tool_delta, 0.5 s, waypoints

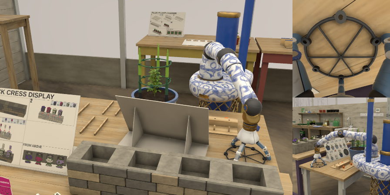R 452 769 1128, 0 100 0, 29 0 -96, 142, tips 0 -102 133, 88 51 134, -87 50 134. Base. Camera 769, 0 39 92, 100 0 0

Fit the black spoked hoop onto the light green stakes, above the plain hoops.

R500500494t500507504i490494506m509494506 B500500500
